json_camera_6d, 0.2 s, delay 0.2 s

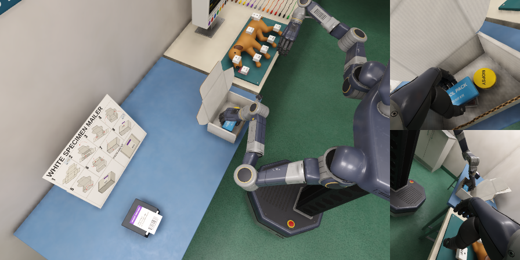R 505 -443 1320, -5 56 83, -47 72 -51, 71, tips 15 4 125, 21 89 125, 4 90 125, -13 89 122, -27 92 108. L 188 -46 1265, 0 48 88, 87 43 -24, 51, tips 15 -12 125, 20 -78 125, 3 -78 126, -12 -79 122, -27 -74 109. Base. Camera 1923, 0 -48 -88
{"right": {"position": [0.505, -0.443, 1.320], "rotation": [0.882, 0.412, -0.228, -0.469, 0.719, -0.513], "gripper": 0.071, "thumb": [0.015, 0.004, 0.125], "index": [0.021, 0.089, 0.125], "middle": [0.004, 0.090, 0.125], "ring": [-0.013, 0.089, 0.122], "little": [-0.027, 0.092, 0.108]}, "left": {"position": [0.188, -0.046, 1.265], "rotation": [0.491, -0.765, 0.417, 0.871, 0.431, -0.235], "gripper": 0.051, "thumb": [0.015, -0.012, 0.125], "index": [0.020, -0.078, 0.125], "middle": [0.003, -0.078, 0.126], "ring": [-0.012, -0.079, 0.122], "little": [-0.027, -0.074, 0.109]}, "base": [0.000, 0.000, 0.000]}

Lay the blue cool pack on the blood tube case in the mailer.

{"right": {"position": [0.505, -0.443, 1.320], "rotation": [0.882, 0.412, -0.228, -0.469, 0.720, -0.512], "gripper": 0.070, "thumb": [0.015, 0.004, 0.125], "index": [0.021, 0.090, 0.126], "middle": [0.004, 0.090, 0.125], "ring": [-0.013, 0.090, 0.122], "little": [-0.027, 0.091, 0.108]}, "left": {"position": [0.188, -0.047, 1.264], "rotation": [0.491, -0.764, 0.418, 0.871, 0.431, -0.236], "gripper": 0.053, "thumb": [0.015, -0.011, 0.125], "index": [0.021, -0.080, 0.125], "middle": [0.004, -0.080, 0.125], "ring": [-0.012, -0.081, 0.122], "little": [-0.027, -0.076, 0.109]}, "base": [0.000, 0.000, 0.000]}
